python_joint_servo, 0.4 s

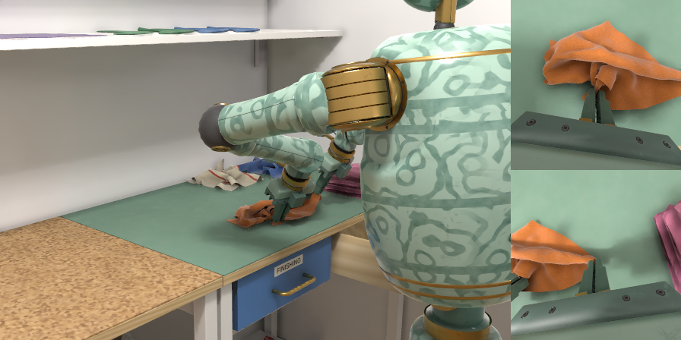R joints 84 41 -100 105 64 -72 88, 551 -162 853, 50 8 -86, 19 -98 1, 2. L joints 84 15 -107 96 64 -82 115, 516 13 819, 50 -6 -87, -11 -99 0, 5. Torso joints 306. Base. Camera -603 995 1312, 75 -61 -24, -63 -78 0
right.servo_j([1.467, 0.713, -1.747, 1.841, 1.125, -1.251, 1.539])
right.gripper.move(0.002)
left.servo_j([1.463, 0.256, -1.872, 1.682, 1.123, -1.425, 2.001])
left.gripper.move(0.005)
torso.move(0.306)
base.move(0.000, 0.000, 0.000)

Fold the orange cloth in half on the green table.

right.servo_j([1.468, 0.712, -1.746, 1.839, 1.126, -1.251, 1.538])
right.gripper.move(0.000)
left.servo_j([1.459, 0.256, -1.871, 1.673, 1.130, -1.415, 1.989])
left.gripper.move(0.000)
